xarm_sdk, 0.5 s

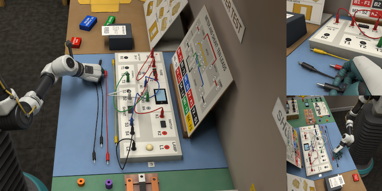R 433 -401 -1, 50 17 -85, 36 -93 3, 0, tips 18 35 106, 19 56 108, 6 43 68, -10 40 61, -21 39 55. Base. Camera -770 -922 1131, 70 17 -69, 27 -96 3
arm.set_servo_cartesian([433.4, -401.4, -1.4, 178.3, -32.0, 21.9])
arm.set_gripper_position(0)
arm.move_thumb(18.0, 35.0, 106.2)
arm.move_index(18.6, 56.1, 107.6)
arm.move_middle(6.0, 43.3, 68.2)
arm.move_ring(-9.7, 40.4, 60.8)
arm.move_little(-20.8, 39.0, 54.6)
base.move(0.0, 0.0, 0.0)

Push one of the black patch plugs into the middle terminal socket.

arm.set_servo_cartesian([433.3, -401.4, 23.4, 178.2, -32.0, 22.0])
arm.move_thumb(18.0, 39.0, 104.2)
arm.move_index(19.6, 52.1, 105.7)
arm.move_middle(6.0, 44.3, 63.8)
arm.move_ring(-10.1, 41.8, 57.2)
arm.move_little(-20.9, 40.0, 52.2)
base.move(-0.1, 0.0, 0.0)
